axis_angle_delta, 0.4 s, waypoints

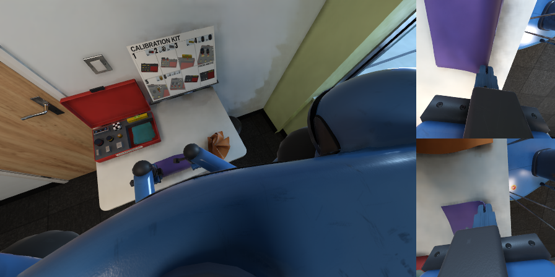R 303 -30 32, 0 1 -100, -100 2 0, 3. L 307 187 33, -1 0 -100, -100 2 1, 3. Base. Head -22 66. Camera 85 -22 864, 38 -15 -91, -37 -93 0

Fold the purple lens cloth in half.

right position: -0.6 0.0 -0.8; gripper: 0.4
left position: -0.6 0.0 -0.7; rotation: 0.98 -0.18 0.12 0.1; gripper: 0.5
base: 0.0 0.0 0.0
